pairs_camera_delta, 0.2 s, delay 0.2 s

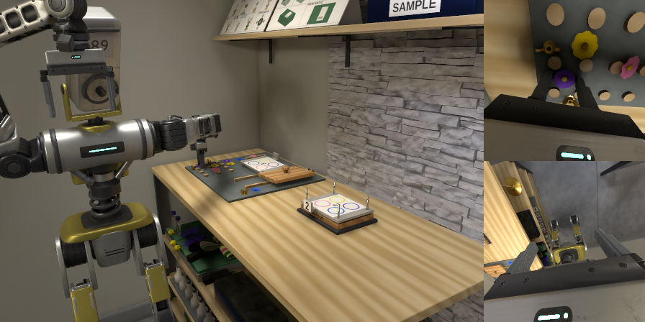R -339 -113 820, 4 96 29, -89 17 -43, 110. L -196 16 1840, 4 95 30, 31 27 -91, 46. Base. Camera 571, -4 -96 -29

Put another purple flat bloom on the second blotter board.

R: position x=+0 y=+0 z=+0 | L: position x=+0 y=+0 z=+0 grip=-3 | base forward=+0 left=+0 turn_left=+0.0
